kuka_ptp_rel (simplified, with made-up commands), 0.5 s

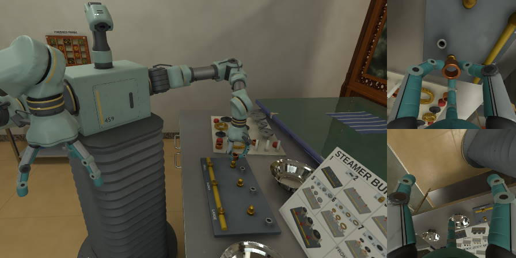R joints 107 56 -74 122 -120 141 108, 367 -264 317, 0 0 -100, 0 100 0, 142, tips 0 -82 147, 71 41 147, -71 41 147. L joints 107 73 -122 123 -120 89 -61, 370 379 85, 0 0 -100, 11 -99 0, 32, tips 0 24 146, 21 -12 146, -22 -12 146. Torso joints 352. Base. Camera 853 -349 641, -64 62 -45, 69 72 2

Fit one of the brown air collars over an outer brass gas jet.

L: PTP_REL {A1 -5.73, A2 -1.05, A3 -0.63, A4 -1.14, A5 -2.47, A6 -6.00, A7 3.70}
L: GRIP(17.1)
